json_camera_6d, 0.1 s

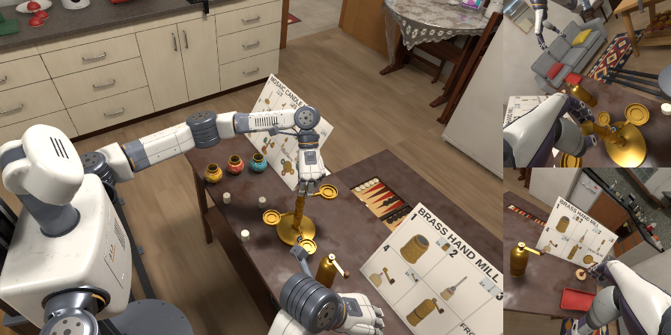R 189 321 708, 0 69 72, 98 -16 15, 96, tips 15 -12 123, 21 106 124, 4 106 125, -13 107 122, -28 104 102. L 158 67 1057, 1 70 72, -9 -71 70, 19, tips 17 -29 124, 25 -62 125, 5 -62 125, -10 -43 56, -22 -41 51. Base. Camera 1044, 0 -69 -72
{"right": {"position": [0.189, 0.321, 0.708], "rotation": [-0.214, -0.704, 0.677, 0.977, -0.156, 0.147], "gripper": 0.096, "thumb": [0.015, -0.012, 0.123], "index": [0.021, 0.106, 0.124], "middle": [0.004, 0.106, 0.125], "ring": [-0.013, 0.107, 0.122], "little": [-0.028, 0.104, 0.102]}, "left": {"position": [0.158, 0.067, 1.057], "rotation": [-0.996, 0.068, -0.057, -0.088, -0.712, 0.696], "gripper": 0.019, "thumb": [0.017, -0.029, 0.124], "index": [0.025, -0.062, 0.125], "middle": [0.005, -0.062, 0.125], "ring": [-0.010, -0.043, 0.056], "little": [-0.022, -0.041, 0.051]}, "base": [0.000, 0.000, 0.000]}

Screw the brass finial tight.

{"right": {"position": [0.189, 0.321, 0.708], "rotation": [-0.215, -0.705, 0.676, 0.977, -0.156, 0.148], "gripper": 0.096, "thumb": [0.015, -0.012, 0.123], "index": [0.021, 0.106, 0.124], "middle": [0.004, 0.106, 0.125], "ring": [-0.013, 0.107, 0.122], "little": [-0.028, 0.104, 0.102]}, "left": {"position": [0.158, 0.067, 1.057], "rotation": [-0.951, 0.223, -0.216, -0.310, -0.686, 0.658], "gripper": 0.024, "thumb": [0.016, -0.026, 0.124], "index": [0.024, -0.066, 0.125], "middle": [0.005, -0.066, 0.125], "ring": [-0.010, -0.042, 0.056], "little": [-0.021, -0.041, 0.051]}, "base": [0.000, 0.000, 0.000]}
